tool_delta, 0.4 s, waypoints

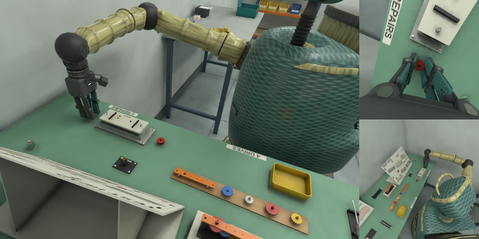R -298 477 593, 0 100 0, -27 0 -96, 22. Camera 1329, 4 64 76, 100 -6 0

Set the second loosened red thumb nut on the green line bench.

R499500506500500500478
